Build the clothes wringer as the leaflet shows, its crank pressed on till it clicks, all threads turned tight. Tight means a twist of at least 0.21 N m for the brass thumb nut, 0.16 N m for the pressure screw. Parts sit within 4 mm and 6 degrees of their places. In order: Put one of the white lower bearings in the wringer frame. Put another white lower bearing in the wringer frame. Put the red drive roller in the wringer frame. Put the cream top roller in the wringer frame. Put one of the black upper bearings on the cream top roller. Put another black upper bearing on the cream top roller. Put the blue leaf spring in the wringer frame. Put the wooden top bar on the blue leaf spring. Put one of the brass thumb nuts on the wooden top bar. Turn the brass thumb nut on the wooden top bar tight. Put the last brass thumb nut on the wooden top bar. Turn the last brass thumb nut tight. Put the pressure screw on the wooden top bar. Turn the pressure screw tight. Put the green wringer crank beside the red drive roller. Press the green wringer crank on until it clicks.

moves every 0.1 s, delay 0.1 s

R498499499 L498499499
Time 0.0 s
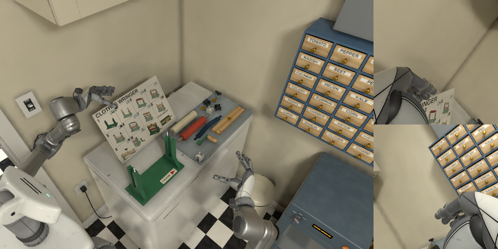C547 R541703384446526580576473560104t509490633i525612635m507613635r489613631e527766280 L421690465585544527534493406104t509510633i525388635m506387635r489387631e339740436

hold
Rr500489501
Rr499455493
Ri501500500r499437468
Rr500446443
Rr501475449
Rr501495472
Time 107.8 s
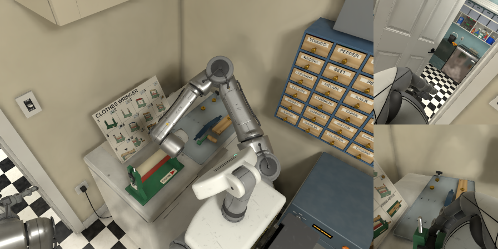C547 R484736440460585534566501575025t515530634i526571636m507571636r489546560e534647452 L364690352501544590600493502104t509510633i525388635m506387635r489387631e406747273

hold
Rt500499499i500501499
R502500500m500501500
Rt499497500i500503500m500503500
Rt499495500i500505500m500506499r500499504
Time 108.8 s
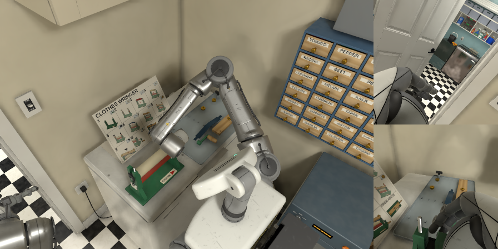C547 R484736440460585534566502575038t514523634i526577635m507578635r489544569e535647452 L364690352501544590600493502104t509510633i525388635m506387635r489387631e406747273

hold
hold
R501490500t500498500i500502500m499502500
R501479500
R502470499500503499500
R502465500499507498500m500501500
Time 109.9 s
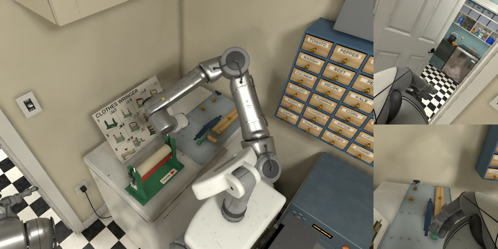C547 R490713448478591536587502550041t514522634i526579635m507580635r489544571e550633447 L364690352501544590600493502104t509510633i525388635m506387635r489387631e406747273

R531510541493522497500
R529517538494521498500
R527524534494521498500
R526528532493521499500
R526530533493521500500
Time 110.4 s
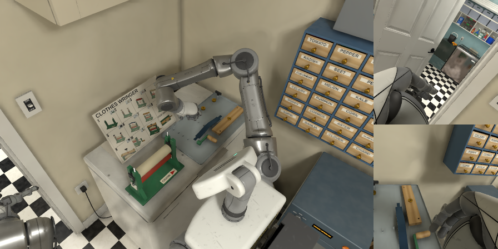C547 R506723468496596528599501510041t514522634i526579635m507580635r489544571e560644458 L364690352501544590600493502104t509510633i525388635m506387635r489387631e406747273

R527530533493520502500e515524516
R527530533494520502500
R527530532494520503500
R527530532493520503500
R526530533493520503500
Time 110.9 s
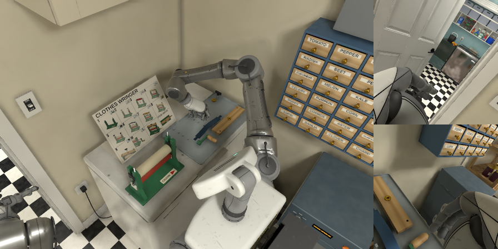C547 R520740486502599515596503471041t514522634i526579635m507580635r489544571e569658466 L364690352501544590600493502104t509510633i525388635m506387635r489387631e406747273

R526530533494521502500
R525528530494519502500
R523525527495517503500
R517518520496513502500
R512512513498508501500
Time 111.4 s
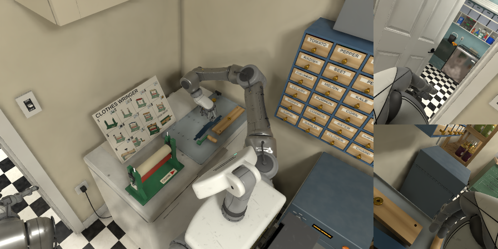C547 R533755503501600501579500438041t514522634i526579635m507580635r489544571e573673471 L364690353501544590600493502104t509510633i525388635m506387635r489387631e406747273

R505505505500504501500
R502501500
hold
hold
hold
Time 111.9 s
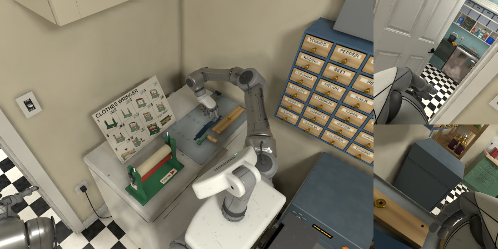C547 R535758505500600500575500434041t514522634i526579635m507580635r489544571e574674471 L364690352501544590600493502104t509510633i525388635m506387635r489387631e406747273

hold
R500499499
hold
hold
R500499499
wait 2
R501510499t500503500i500497500m500497500
R500521499t501509499i499496500m500495499
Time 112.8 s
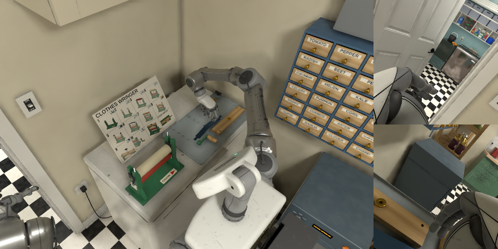C547 R535759505500600500575500434040t514523634i526579635m507579635r489544571e573675472 L364689352501544590600493502104t509510633i525388635m506387635r489387631e406747273

R500527500t500500501i500499500m500499500
R500528500500500501500t500504500i500498500m500498500
R501524500t500497500i500501500m500501500
R501517499t500499500
R500512499i500501500
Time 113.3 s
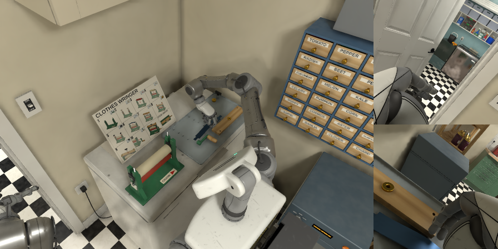C547 R534773505500600500575500434035t514526634i525577635m507577635r489544571e570683473 L364690353501544590600493502104t509510633i525388635m506387635r489387631e406747273

R500509500500500500500
R498505501
R497503502
R497502502
R498502502i500499500m500499500
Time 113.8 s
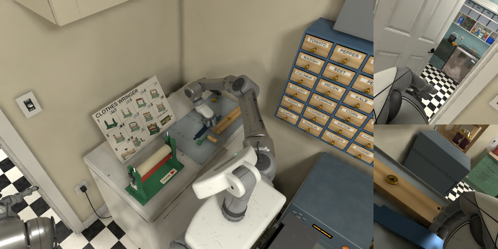C547 R533777506500600500575500434037t514525634i526577635m507577635r489544571e568686474 L364690352501544590600493502104t509510633i525388635m506387635r489387631e406747273

hold
hold
hold
Rt500503500i500498500m500498500
Rt501505500i500495500m500496500
Rm500496500
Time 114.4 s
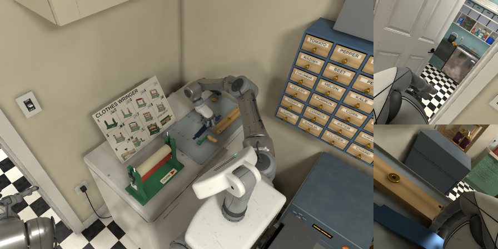C547 R533777507500600500575500434032t515527634i526575635m507575635r489544571e567686474 L364690352501544590600493502104t509510633i525388635m506387635r489387631e406747273

Rt501504500i500495500m500495500
Rt501504500i500499500m500495500
Rt500501500i500499500m500499500
Rt501507498i499496499m500498499r500500499
Rt501514496i499493498m500495497r500500497
Rt501517495i499491498m500493497
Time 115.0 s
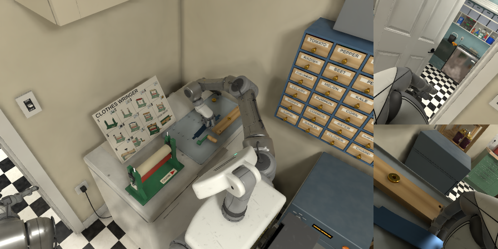C547 R533777507500600500575500434026t515530634i525572635m507572635r489544570e567686474 L364690352501544590600493502104t509510633i525388635m506387635r489387631e406747273

Rt501516496r500500497
Rt501516496i499492498m500493498r500500497
Rt501513496i499494498m500496499r500500497
Rt500509498i499494499m500497500r500500497
Rt499505499i500494499m500497500r500501497
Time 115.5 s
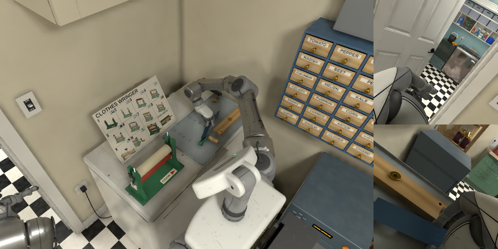C547 R533777507500600500575500434004t518543631i524563633m507564632r489544565e567686474 L364689352501544590600493502104t509510633i525388635m506387635r489387631e406747273

Rt498503499i500496499
Rt499501500i500500499m500500499r500500501
Rt500499500i500503501m500502500
Ri500504501
Rt500499499m500503500
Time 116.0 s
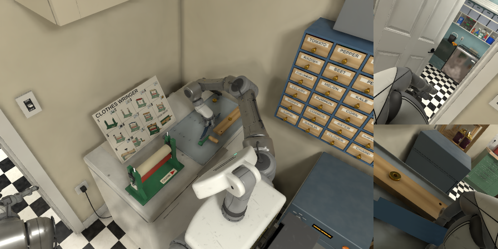C547 R533777507500600500575500434006t517542632i525564634m507564633r489544565e567686474 L364690352501544590600493502104t509510633i525388635m506387635r489387631e406747273

Rt500499499i500502500m500502500
Rt500498500i500503500m500503500
Rt499492501i500508500m500507501r500500502
Rt497484502i500511501m500512501r500499504
Ri501509501m500513502r500499505
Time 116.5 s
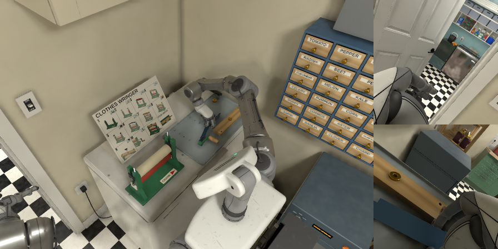C547 R533777507500600500575500434023t516533632i525573634m507573634r490544567e567686474 L364690352501544590600493502104t509510633i525388635m506387635r489387631e406747273

Ri501506501m500506501
Rt499496501i501503501m500501501r500500502
Ri500503501r500500501
hold
Ri500499500m500499500r500500501
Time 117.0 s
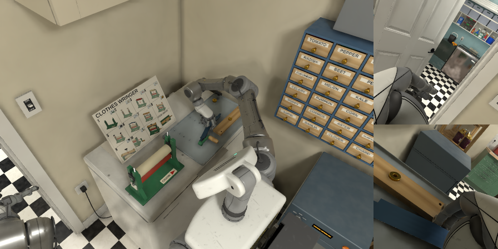C547 R533777507500600500575500434041t514523634i526580636m507580635r490543571e567686474 L364690352501544590600493502104t509510633i525388635m506387635r489387631e406747273

hold
hold
R500492499
R501484499
R502478498
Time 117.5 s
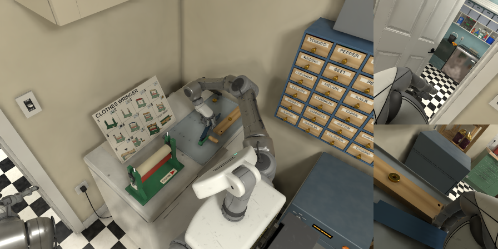C547 R533774507500600500575500434040t514523634i526579636m507579635r489543571e568684474 L364690353501544590600493502104t509510633i525388635m506387635r489387631e406747273

R503474497e503485497
R504470496e503483497
R505468496
R505475496
R504483498
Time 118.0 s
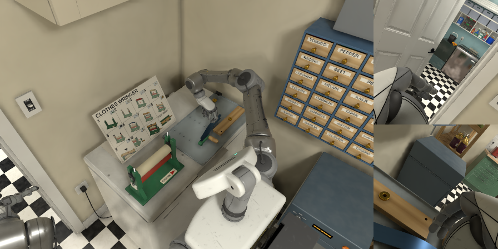C547 R534759505499600500575501434039t514523634i526579636m507579635r489543571e573675472 L364689352501544590600493502104t509510633i525388635m506387635r489387631e406747273

R502491499
hold
hold
hold
R505510499500496500500t500502500i500498500m500498500
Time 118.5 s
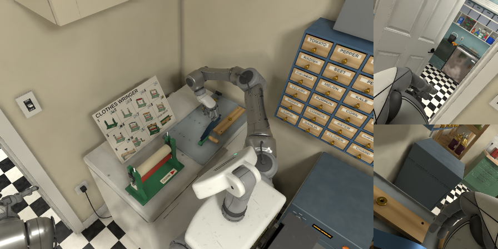C547 R535757505500600500575500434039t514523634i526579636m507579635r489543571e574674471 L364690352501544590600493502104t509510633i525388635m506387635r489387631e406747273

R508521499500491500500t500504499i500497499
R509527500500489500500t501510498i499494499m500496499r500501498
R509528500500490500500t500500501i500499500m500499500r500501500
R506523499500493500500t500497500i500501500
R504517499t499495501r500500501
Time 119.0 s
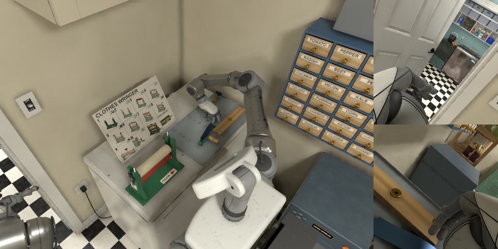C547 R539771505500600499585500448033t515527634i526575635m507576635r489544571e573679473 L364690353501544590600493502104t509510633i525388635m506387635r489387631e406747273

R501512500501499500500
R500509500
R498504501
R496502501
R496502501m500501500
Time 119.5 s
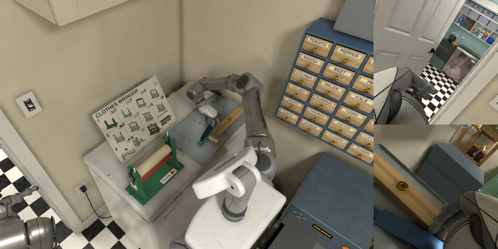C547 R538775506500600500586500448036t514525634i526576635m507576635r489544571e571682473 L364689352501544590600493502104t509510633i525388635m506387635r489387631e406747273

R496502502
R497503502
R497503502
R497502502
R497501501
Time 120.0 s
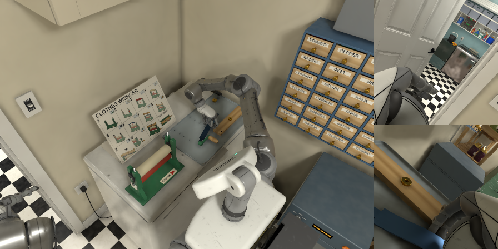C547 R536777507500600500586500448036t514524634i526577635m507577635r489544571e568684474 L364690352501544590600493502104t509510633i525388635m506387635r489387631e406747273

R498500500
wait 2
Rt500502500m500499500
Rt501505500i500496500m500495500
Rt501505500
Rt501505500i500496500m499500500
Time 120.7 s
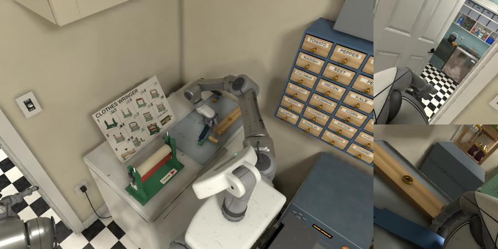C547 R535777508500600500586500448031t515527634i526575635m507575635r489544571e568684474 L364690352501544590600493502104t509510633i525388635m506387635r489387631e406747273

Rt501504500i500496500m500502500
Rt500499500i500496500
Rt500503499i500499500m500497500
Rt501510497i499496498m500493498r500500497
Rt502518495i499494498m500491497
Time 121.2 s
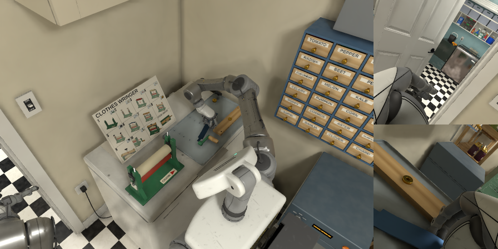C547 R535777508500600500586500448027t515529634i526572635m507574635r489544571e568684474 L364690352501544590600493502104t509510633i525388635m506387635r489387631e406747273

Rt501517495i499493498r500500497
R501499499t501516495r500500497
Rt499509498i499494499m500497500r500500497
Rt498505499i499493499r500500497
Rt498505499m500498500r500500497
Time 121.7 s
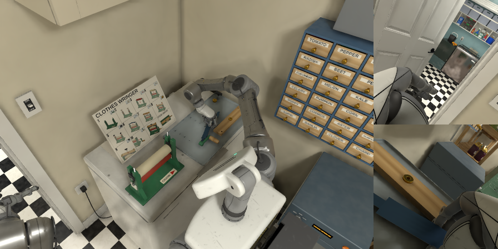C547 R535777508500600500586500448010t517541632i525568634m507566633r490544566e568684474 L364689352501544590600493502104t509510633i525388635m506387635r489387631e406747273

Rt499507498i499494499m500497500r500501497
R500497499t499509498i500495499m500497500r500501497
R501487499t498509498m500497500e497493499
R500475498500498500500t498507498i500496499m500497499r500501498e500485497
R496464492500491500500t497506498i500496499m500497499e502477495
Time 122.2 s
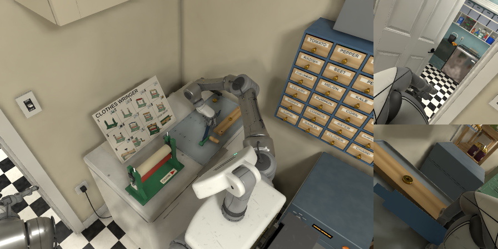C547 R535774508500600500586500449000t518546631i525561633m507562633r489545562e569680473 L364690353501544590600493502104t509510633i525388635m506387635r489387631e406747273

R490457485500483500500t497505498i500496499m499497499r499501499
R486454481500477500500t496505498m499497499
R484454478499473500500t496505498m500496499
R483454477499472499500t496505498i499498500
R483455477500471499500t495505498m500497499
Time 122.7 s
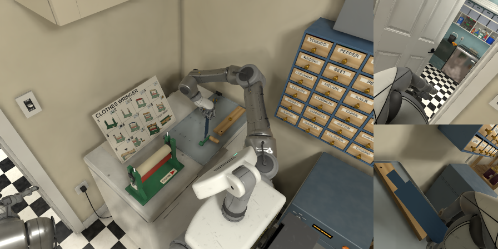C547 R528751499499600500599501485000t518546631i525559633m506560632r489546560e572663468 L364690352501544590600493502104t509510633i525388635m506387635r489387631e406747273

R483455477500471500500t495506498e500470487
R484454477500472500500t495506498i500497499m500497499
R484454477500472499500t494506498m500497499
R483455478500472499500t494506498m500496499
R482457477500472500500t494506498
